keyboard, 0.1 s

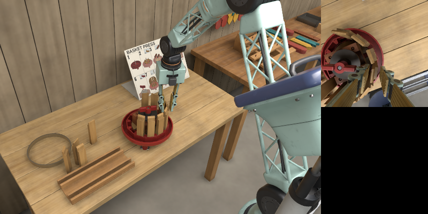R 87 919 1096, 0 100 0, 98 0 20, 32. Base. Camera 1096, 4 64 76, 100 -6 0

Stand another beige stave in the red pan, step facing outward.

> r9
